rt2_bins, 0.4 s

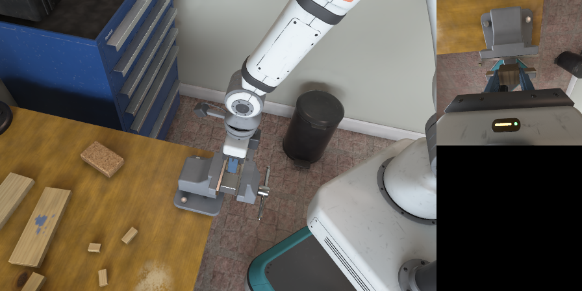R 340 273 169, 1 0 -100, 71 -70 1, 40. Camera 10 557 823, 48 -34 -81, -52 -85 5

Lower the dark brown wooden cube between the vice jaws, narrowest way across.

0 129 128 99 130 129 126 253
